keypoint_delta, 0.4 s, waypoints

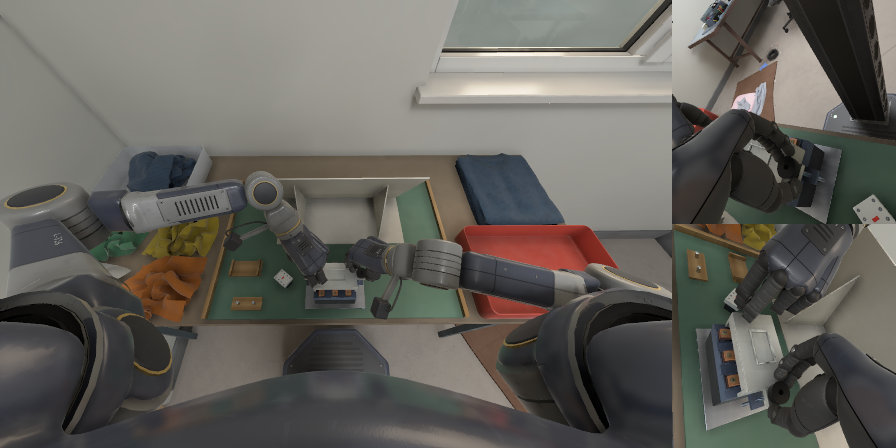R 62 535 192, 1 100 0, -76 1 66, 25, tips 13 25 125, 24 68 125, 7 64 125, -10 40 59, -22 40 54. L -69 535 189, -1 100 1, -71 -1 71, 26, tips 15 -26 124, 24 -66 125, 7 -67 125, -9 -40 58, -22 -40 53. Base. Head 0 58. Camera 1472, 0 85 53, 100 0 0

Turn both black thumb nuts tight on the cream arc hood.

R501500501514501529483500472t502499500i500501500m500505500r500501506l502499505 L499500502482500470518500526t500502500i500497500m500498500r500500504l501501505 B500500500
